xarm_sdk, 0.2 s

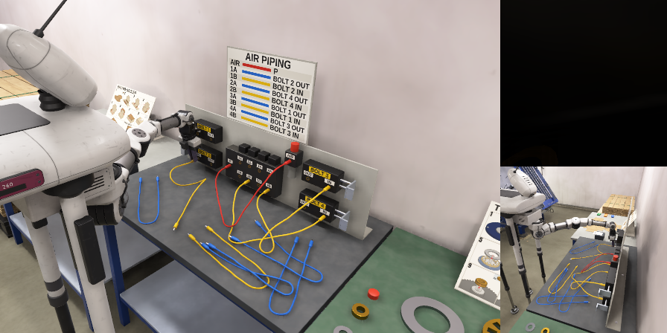R 894 365 925, 20 0 -98, -1 -100 0, 12. Base. Camera -150 -853 1705, 69 57 -46, 65 -76 4
arm.set_servo_cartesian([893.7, 364.6, 924.6, -179.9, -11.5, -0.5])
arm.set_gripper_position(90)
base.move(0.0, 0.0, 0.0)

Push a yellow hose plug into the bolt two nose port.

arm.set_servo_cartesian([904.1, 363.7, 925.4, -179.6, -11.8, -0.5])
arm.set_gripper_position(0)
